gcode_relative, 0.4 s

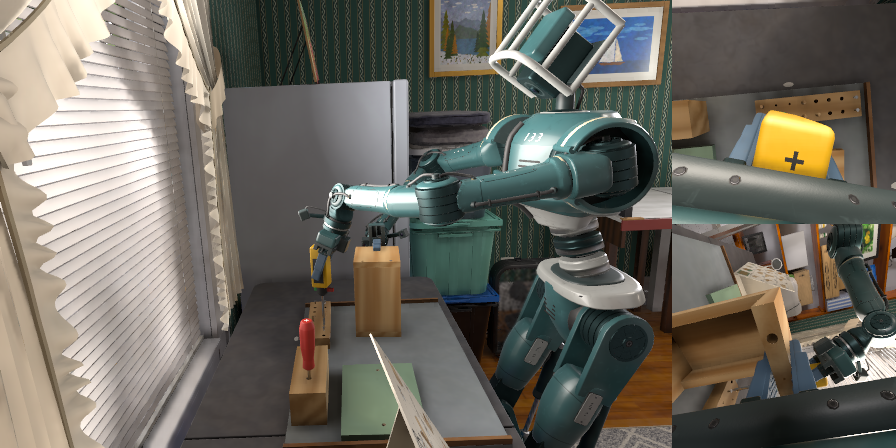R 446 -168 956, 9 100 0, 0 0 100, 15. L 601 -56 947, 35 -12 -93, -32 -95 0, 42. Base. Camera 555 1122 1351, 0 -97 -23, -100 1 -4

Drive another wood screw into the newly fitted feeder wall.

T1 G91 G1 X0.0 Y0.0 Z0.0 A0.0 B0.0 C0.0 S0.0
T2 G91 G1 X0.4 Y0.1 Z-7.0 A0.0 B0.0 C0.0 S31.7
